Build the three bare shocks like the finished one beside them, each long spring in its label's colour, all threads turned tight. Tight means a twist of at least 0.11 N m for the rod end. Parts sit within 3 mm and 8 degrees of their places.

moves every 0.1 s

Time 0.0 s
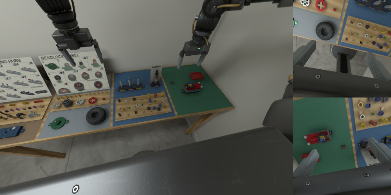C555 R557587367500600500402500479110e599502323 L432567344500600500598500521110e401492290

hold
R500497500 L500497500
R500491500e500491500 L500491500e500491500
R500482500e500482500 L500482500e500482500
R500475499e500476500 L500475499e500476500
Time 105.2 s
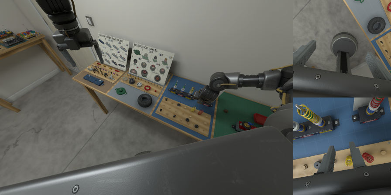C555 R597656353520590539589501454032e634559310 L432567344500600500598500521110e400492291

R520509457
R516507465
R511505476
hold
hold
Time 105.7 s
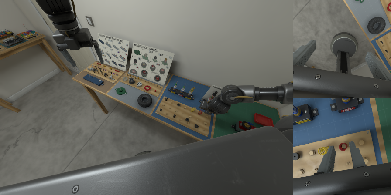C555 R604659338520590539589501454032e642560298 L432567344500600500598500521110e400492291

R500500501
R500500500
R500505499
R499517500
R499526500
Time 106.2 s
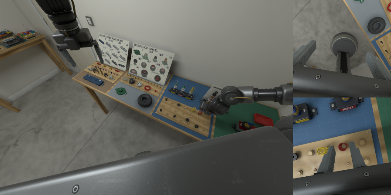C555 R604662338520590539589501454032e642561298 L432567344500600500598500521110e400492291

R499526501
R500519501
R499510500
hold
hold
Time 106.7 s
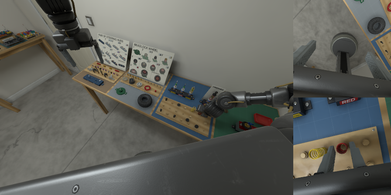C555 R604670338520590539589500454032e640565300 L432567344500600500598500521110e400492290

hold
R500499500500500500483
hold
hold
R500500500
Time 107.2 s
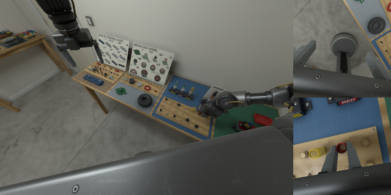C555 R604670338520590539589501454021e640565300 L432567344500600500598500521110e400492291

hold
hold
R499494502500500500490
R496479507
R491467517e494485512
R484464531
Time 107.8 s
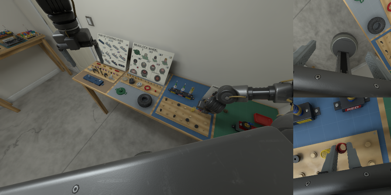C555 R601661342519590539589501454021e640562301 L432567344500600500598500521110e400492291

R480466540
R478468544
R478469545
R478469545
R479470543e473484527
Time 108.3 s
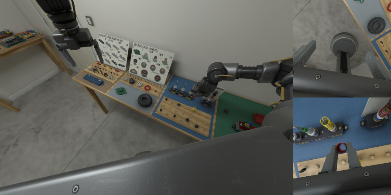C555 R590645365520590539589501454021e629555316 L432567344500600500598500521110e400492290

R479470543e472481526
R478472543
R478479543
R480486539
R486496530
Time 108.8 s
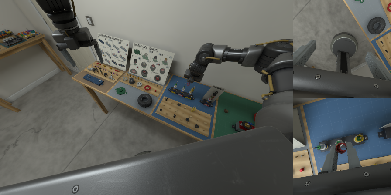C555 R581634384520590538589500454021e614548328 L432567344500600500598500521110e401492290

R491500520
R496501508
hold
hold
hold
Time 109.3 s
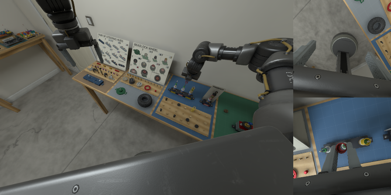C555 R578634389520590539589501454021e610549331 L432567344500600500598500521110e400492291

R499512500
R498524501
R499530501
R500529500
R500526499
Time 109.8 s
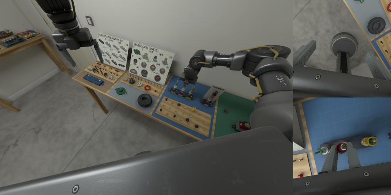C555 R577646389520590539589500454021e609555331 L432567344500600500598500521110e401492290

R500522499
R500518500
R500515500
R500509500
hold
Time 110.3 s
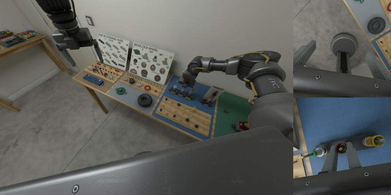C555 R578654389520590539589500454021e607560332 L432567344500600500598500521110e401492290

hold
R499500500499500500511
hold
hold
hold
